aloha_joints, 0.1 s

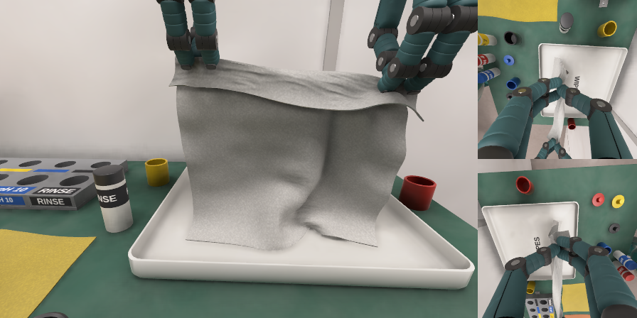R joints 115 68 -75 117 -73 90 77, 419 -146 1003, 0 0 -100, -100 4 0, 0, tips 0 -4 141, 12 7 145, -12 6 145. L joints 124 50 -78 106 -70 89 80, 423 36 1024, 0 1 -100, 100 -4 0, 0, tips 0 8 142, 12 -1 145, -12 -1 144. Torso joints 429. Base. Head 0 20. Camera 196 0 1004, 94 0 -34, 0 -100 0
[2.173, 0.870, -1.370, 1.846, -1.221, 1.557, 1.402, 0.00, 0.000, 0.008, 0.142, 0.012, -0.001, 0.145, -0.012, -0.001, 0.144, 2.014, 1.192, -1.308, 2.047, -1.269, 1.573, 1.348, 0.00, 0.000, -0.004, 0.141, 0.012, 0.007, 0.145, -0.012, 0.006, 0.145, 0.429, 0.000, 0.000, 0.000, -0.001, 0.350]

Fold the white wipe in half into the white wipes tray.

[2.165, 0.863, -1.390, 1.806, -1.243, 1.548, 1.367, 0.00, 0.000, -0.015, 0.128, 0.012, 0.019, 0.133, -0.012, 0.016, 0.134, 2.024, 1.180, -1.353, 2.002, -1.291, 1.549, 1.309, 0.00, 0.000, 0.016, 0.128, 0.012, -0.013, 0.134, -0.012, -0.014, 0.134, 0.426, 0.000, 0.000, 0.000, -0.001, 0.350]
